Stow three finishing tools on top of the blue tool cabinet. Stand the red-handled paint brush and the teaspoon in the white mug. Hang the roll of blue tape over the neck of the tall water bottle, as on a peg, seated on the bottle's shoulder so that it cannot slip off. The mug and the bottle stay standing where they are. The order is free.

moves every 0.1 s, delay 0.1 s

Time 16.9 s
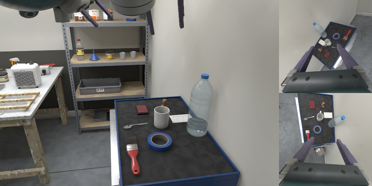C526 R514521409522592532597478497080e489495344 L454521480568568472438534430080e364507493

hold
R500502500 L500502500
R500506500e500506500 L500506500e500506500
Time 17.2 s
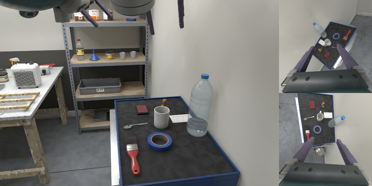C526 R514522409522592532597478497080e489495344 L454521480568568472438534430080e364507493

R500512500e500513500 L500512500e500513500
R500518500e500519500 L500518500e500518500
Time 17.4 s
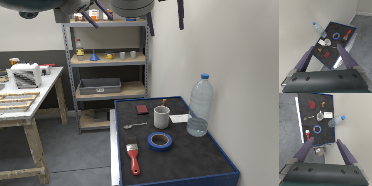C526 R514524409522592532597478497080e489497344 L454524480568568472438534430080e364509493

R500523500e499521499 L500522500e499521499
R500526500e498523499 L500526500e499523499
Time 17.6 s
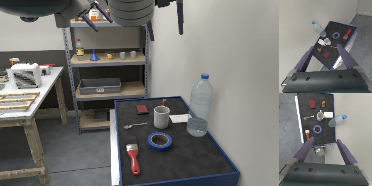C526 R514529409522592532597478497080e488502344 L454529480568567472438534430080e364514493

R500525500e498524499 L500526500e499523499
R500523500e499523500 L500523500e500522500
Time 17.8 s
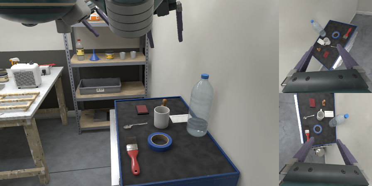C526 R514533409522592532597478497080e488504344 L454533480568567472438534430080e364516493

R500521500e500521500 L500521500e500522500
R500522500e500521500 L500522500e500522500
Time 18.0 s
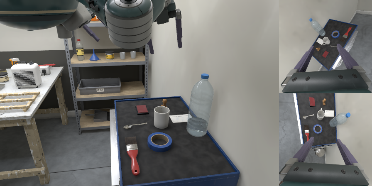C526 R514539409522592532597478497080e488511344 L454539480568567472438534430080e364523493

R500520500e501521500 L500521500e500521500
R500521500e500521500 L500521500e500521500
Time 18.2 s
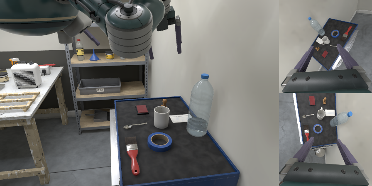C526 R514544409522592532597478497080e488516344 L454544480568567472438534430080e364528493

R500521500e500521500 L500520500e500521500
R500522500e500522500 L500522500e500522500
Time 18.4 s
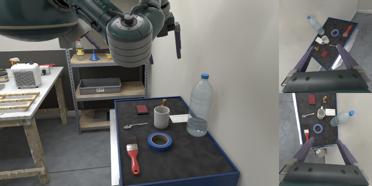C526 R514547409522592532597478497080e488518344 L455547480568568472438534430080e364530493

R500521500e501522500 L500521500e500522500
R500521500e500522500 L500522500e500522500
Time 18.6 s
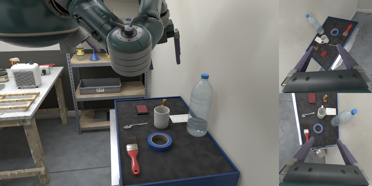C526 R514552409522592532597478497080e488525344 L454552480568568472438534430080e364537493

R500520500e501521500 L500520500e500521500
R500521500e500521500 L500521500e500521500
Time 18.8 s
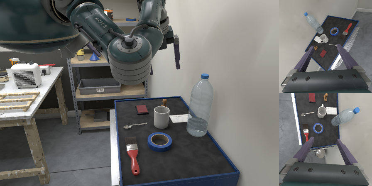C526 R514557409522592532597478497080e488529344 L454557480568568472438534430080e364541493

R500521500e500521500 L500520500e500521500
R500520500e501520500 L500520500e500520501
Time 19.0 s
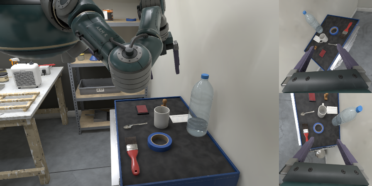C526 R514561409522592532597478497080e488534344 L454561480568567472438534430080e364545493

R500516500e503519501 L500516500e501519502
R500510500e503514501 L500510500e502514502
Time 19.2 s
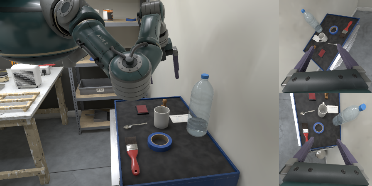C526 R514565409522592532597478497080e488538344 L454565480568568472438534430080e364549493

L500504500
hold
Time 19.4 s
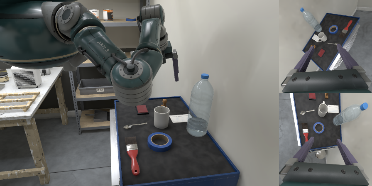C526 R514566409522592532597478497080e489539344 L454566480568568472438534430080e364551493

hold
hold
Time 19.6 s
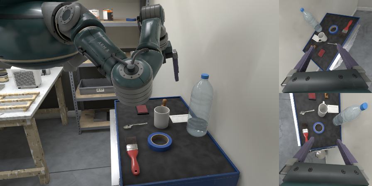C526 R514566409522592532597478497080e489539344 L454566480568568472438534430080e364551493

hold
R501506500501499501496
R503512499503498503486
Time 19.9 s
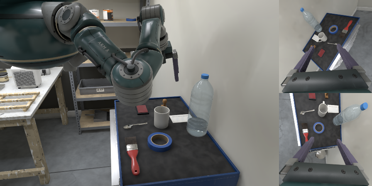C526 R514566409522592532597478497080e488540344 L454566480568568472438534430080e364551493

R504523498506496505500
R503534497508495506477
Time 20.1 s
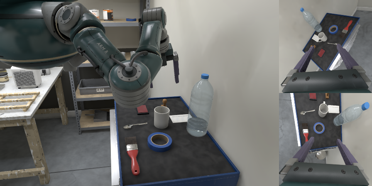C526 R515568409520592534598479498080e487541343 L454566480568568472438534430080e364551493

R498544496508495506500
R493549494508495506477
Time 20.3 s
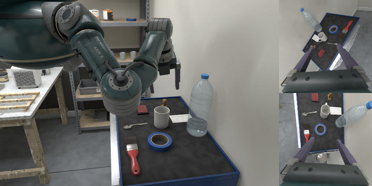C526 R516575409514590540599484501073e481545342 L454566480568568472438534430080e364551493

R487549492507495505500
R483549491507496504491
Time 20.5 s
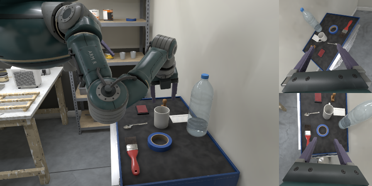C526 R515585408509588546599488504055e474550341 L454566480568568472438534430080e364551493

R479548491506496504500
R477546491505497504500
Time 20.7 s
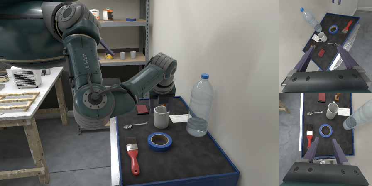C526 R510598405503585552599492507046e462554341 L454566480568568472438534430080e364551493

R475544490505497503500
R474544489504497503500
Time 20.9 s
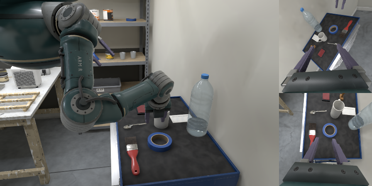C526 R505607404500584555599495509046e456556342 L454566480568568472438534430080e364551493

R473545489504497503500
R473544490504497503500
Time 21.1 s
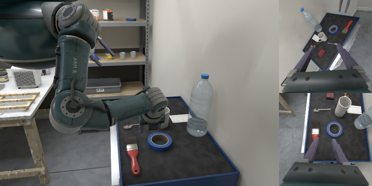C526 R501614402498582557599496510046e454556342 L454566480568568472438534430080e364551493

R475542493504497503500
R478539496503497502500
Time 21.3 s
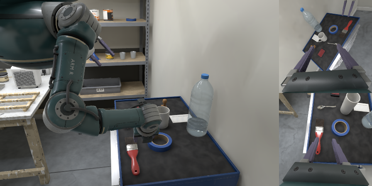C526 R494626399494579560599498512046e449558344 L454566480568568472438534430080e364551493

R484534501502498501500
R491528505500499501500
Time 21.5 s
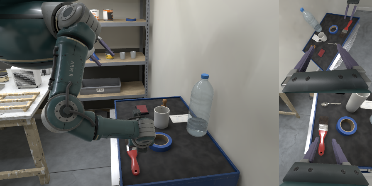C526 R489634399491578562599499514046e449560347 L454566480568568472438534430080e364551493

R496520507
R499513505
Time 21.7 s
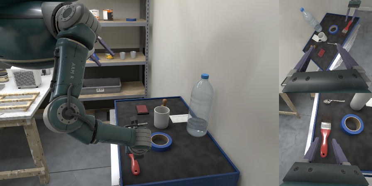C526 R488638400491578562599500515046e449562348 L454566480568568472438534430080e364551493

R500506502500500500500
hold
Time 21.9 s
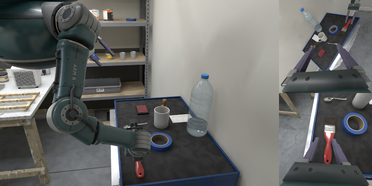C526 R488641401490578562599500515046e450563350 L454566480568568472438534430080e364551493

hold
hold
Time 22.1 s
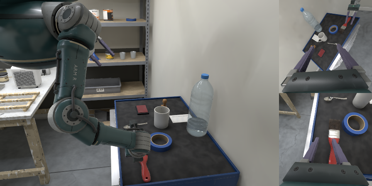C526 R488641401490578562599500515046e450563350 L454566480568568472438534430080e364551493

hold
R505498496
R510497492500501500500
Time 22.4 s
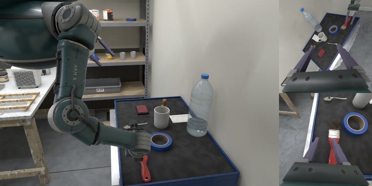C526 R488641401491578562599500515046e450563350 L454566480568568472438534430080e364551493

R518497487e509501500
R521499484500501500500
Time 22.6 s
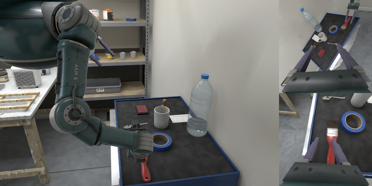C526 R492641398491578562599500514046e452563350 L454566480568568472438534430080e364551493

R521501485
R514502489
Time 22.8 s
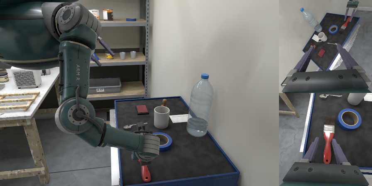C526 R496641395491578562599500513046e456563350 L454566480568568472438534430080e364551493

R507502495500501500500
hold
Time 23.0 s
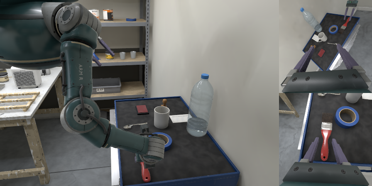C526 R498641393492578562599500513046e457563350 L454566480568568472438534430080e364551493

hold
hold
R500505502
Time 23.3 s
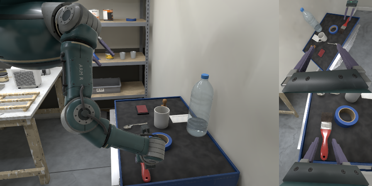C526 R498641393492578562599500513046e457563350 L454566480568568472438534430080e365551493

R500510504500499499500
R499515505
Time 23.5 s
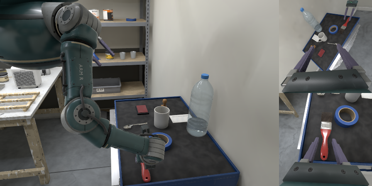C526 R498642394492578562599500512046e457564350 L454566480568568472438534430080e365551493

R499517504
R500515503
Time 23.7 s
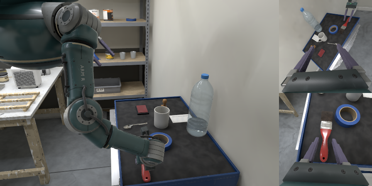C526 R498645395492578562599499514046e458565352 L454566480568568472438534430080e365551493

R500511501
hold
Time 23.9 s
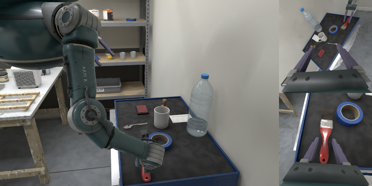C526 R498648395492578563599499513046e460566354 L454566480568568472438534430080e365551493

R500502500
hold
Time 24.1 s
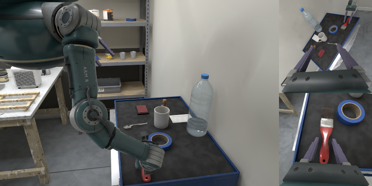C526 R498649395492578563599499513046e460567355 L454566480568568472438534430080e364551493

R500500500499500500460
R500500500500500500460
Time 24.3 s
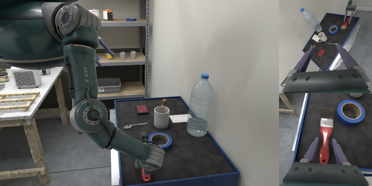C526 R498650396492578562599499513046e460567355 L454566480568568472438534430080e364551493

R500500500500500500460
hold
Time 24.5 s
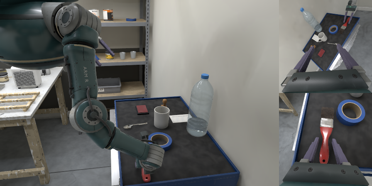C526 R498650396492578562599499513045e460567355 L454566480568568472438534430080e364551493

R500500500500500500460
hold
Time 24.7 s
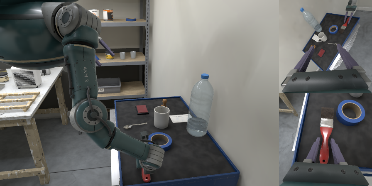C526 R498649396492578562599499513032e460567355 L454566480568568472438534430080e364551493

hold
hold
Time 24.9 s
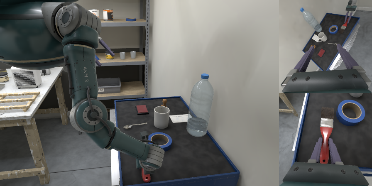C526 R498650396492578562599499513023e460567355 L454566480568568472438534430080e364551493

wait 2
R500494500
R501487500
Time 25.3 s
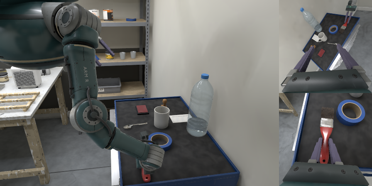C526 R498650396492578562599499513022e460567355 L454566480568568472438534430080e364551493

R502477502499499498500
R503468508499497495500
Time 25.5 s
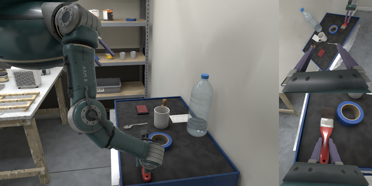C526 R498647396492578562599499513022e459566353 L454566480568568472438534430080e364551493

R506461516498494490500e485489485
R510458525497491485500e489491489
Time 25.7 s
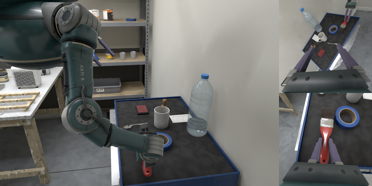C526 R499639398494580560599495516022e455562348 L454566480568568472438534430080e364551493

R513458531495488481500e496494493
R515459535493486478500e503498497
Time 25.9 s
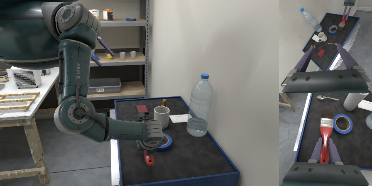C526 R500632401498581558597487521022e454561347 L454566480568568472438534430080e364551493

R515460538492485477500e511502503
R516461540491484477500e520506509
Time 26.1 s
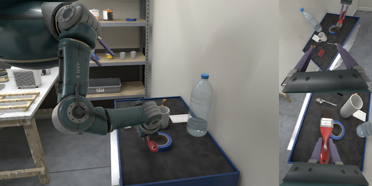C526 R504622410508585552589470535022e456561347 L454566480568568472438534430080e364551493

R516462540490484478500e529509516
R517465539489484478500e537509523
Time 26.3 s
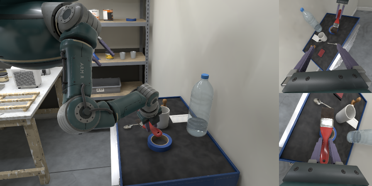C526 R507616416514586549581462544022e459562348 L454566480568568472438534430080e364551493

R517467540487483478500e543508532
R517469540485482479500e546505540
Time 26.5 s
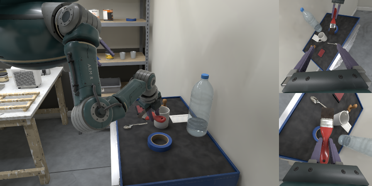C526 R510608425522587543569454556022e466564353 L454566480568568472438534430080e364551493

R517473539484483481500
R517476540484483481500e548491549
